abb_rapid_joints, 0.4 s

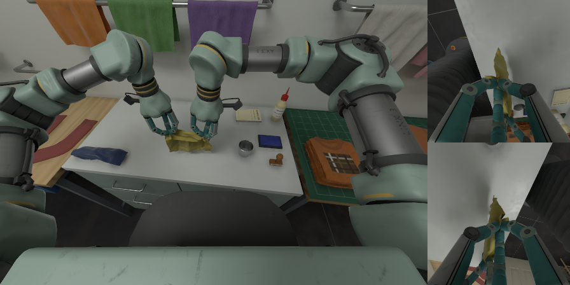R joints 101 14 -90 105 -112 102 81, 430 29 609, 2 10 -99, -93 37 2, 1, tips 0 -6 147, 8 6 147, -8 7 147. L joints 88 40 -72 113 141 -125 -48, 442 157 610, -2 -11 -99, 97 24 -5, 2, tips 0 7 147, 7 -6 147, -8 -6 147. Torso joints 347. Base. Head 0 52. Camera 102 1 974, 62 0 -79, 0 -100 0
T_ROB_R: MoveAbsJ [101.1,13.7,-89.7,104.5,-111.6,101.6,80.9], vmax, fine, tool0;
T_ROB_R: g_MoveTo 1.4;
T_ROB_R: Set_thumb [0.0,-5.8,147.5];
T_ROB_R: Set_index [7.9,6.4,147.2];
T_ROB_R: Set_middle [-7.7,6.5,146.6];
T_ROB_L: MoveAbsJ [87.6,40.1,-71.6,113.5,141.3,-124.6,-48.0], vmax, fine, tool0;
T_ROB_L: g_MoveTo 1.7;
T_ROB_L: Set_thumb [0.0,7.4,146.6];
T_ROB_L: Set_index [7.4,-5.6,146.6];
T_ROB_L: Set_middle [-7.9,-5.9,146.9];
Set_torso [347.2];
Set_base [0.0,0.0,0.0];
Set_head [-0.1,51.7];

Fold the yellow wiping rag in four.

T_ROB_R: MoveAbsJ [98.7,13.8,-90.9,105.7,-113.5,99.9,82.6], vmax, fine, tool0;
T_ROB_R: g_MoveTo 11.7;
T_ROB_R: Set_thumb [0.0,12.7,136.6];
T_ROB_R: Set_index [-14.1,-7.6,131.2];
T_ROB_R: Set_middle [11.9,-6.5,132.7];
T_ROB_L: MoveAbsJ [84.1,40.4,-71.4,114.6,137.7,-123.3,-48.9], vmax, fine, tool0;
T_ROB_L: g_MoveTo 9.9;
T_ROB_L: Set_thumb [0.0,-9.9,136.7];
T_ROB_L: Set_index [-11.7,7.0,132.6];
T_ROB_L: Set_middle [12.9,7.3,132.0];
Set_base [0.0,0.2,0.0];
